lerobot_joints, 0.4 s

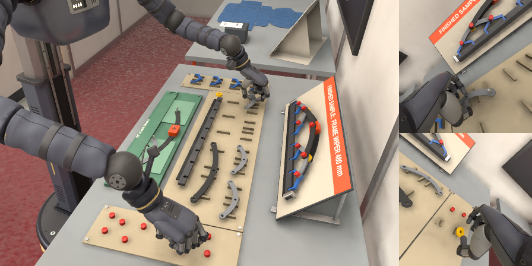R joints 55 52 -77 68 69 -32 11, 635 -379 29, 0 0 -100, 98 18 0, 19, tips 17 23 107, 17 70 108, 6 44 74, -10 40 66, -22 39 59. L joints 23 36 -33 90 17 -64 44, 583 296 20, 0 0 -100, -98 -22 0, 4, tips 18 -32 107, 19 -59 108, 7 -43 68, -10 -40 61, -21 -40 55. Torso joints 767. Camera 865 -791 658, -34 74 -58, 90 43 2
{"right_j1.pos": 55.4, "right_j2.pos": 51.9, "right_j3.pos": -76.9, "right_j4.pos": 67.8, "right_j5.pos": 68.6, "right_j6.pos": -32.1, "right_j7.pos": 10.5, "right_grip.pos": 20, "right_thumb_x.pos": 16.8, "right_thumb_y.pos": 23.3, "right_thumb_z.pos": 106.6, "right_index_x.pos": 17.1, "right_index_y.pos": 70.3, "right_index_z.pos": 107.6, "right_middle_x.pos": 6.3, "right_middle_y.pos": 43.7, "right_middle_z.pos": 74.0, "right_ring_x.pos": -9.6, "right_ring_y.pos": 40.4, "right_ring_z.pos": 65.6, "right_little_x.pos": -21.6, "right_little_y.pos": 39.5, "right_little_z.pos": 59.2, "left_j1.pos": 23.2, "left_j2.pos": 36.5, "left_j3.pos": -32.9, "left_j4.pos": 90.4, "left_j5.pos": 17.5, "left_j6.pos": -63.9, "left_j7.pos": 44.1, "left_grip.pos": 4, "left_thumb_x.pos": 18.0, "left_thumb_y.pos": -32.4, "left_thumb_z.pos": 106.7, "left_index_x.pos": 18.5, "left_index_y.pos": -59.2, "left_index_z.pos": 108.5, "left_middle_x.pos": 6.5, "left_middle_y.pos": -43.4, "left_middle_z.pos": 67.8, "left_ring_x.pos": -9.7, "left_ring_y.pos": -40.0, "left_ring_z.pos": 60.5, "left_little_x.pos": -21.2, "left_little_y.pos": -40.0, "left_little_z.pos": 54.6, "t1.pos": 767.3}

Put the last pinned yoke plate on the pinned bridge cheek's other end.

{"right_j1.pos": 55.5, "right_j2.pos": 52.0, "right_j3.pos": -76.9, "right_j4.pos": 67.9, "right_j5.pos": 68.7, "right_j6.pos": -32.3, "right_j7.pos": 10.6, "right_grip.pos": 20, "right_thumb_x.pos": 17.2, "right_thumb_y.pos": 22.9, "right_thumb_z.pos": 106.4, "right_index_x.pos": 17.1, "right_index_y.pos": 70.4, "right_index_z.pos": 107.6, "right_middle_x.pos": 6.3, "right_middle_y.pos": 43.1, "right_middle_z.pos": 73.4, "right_ring_x.pos": -9.6, "right_ring_y.pos": 40.4, "right_ring_z.pos": 65.7, "right_little_x.pos": -21.9, "right_little_y.pos": 39.7, "right_little_z.pos": 59.3, "left_j1.pos": 16.1, "left_j2.pos": 37.8, "left_j3.pos": -34.6, "left_j4.pos": 109.7, "left_j5.pos": 11.2, "left_j6.pos": -75.7, "left_j7.pos": 53.2, "left_grip.pos": 0, "left_thumb_x.pos": 17.9, "left_thumb_y.pos": -35.4, "left_thumb_z.pos": 104.7, "left_index_x.pos": 19.6, "left_index_y.pos": -54.1, "left_index_z.pos": 105.5, "left_middle_x.pos": 6.5, "left_middle_y.pos": -44.3, "left_middle_z.pos": 65.7, "left_ring_x.pos": -10.6, "left_ring_y.pos": -41.7, "left_ring_z.pos": 58.3, "left_little_x.pos": -21.2, "left_little_y.pos": -40.4, "left_little_z.pos": 53.2, "t1.pos": 766.4}
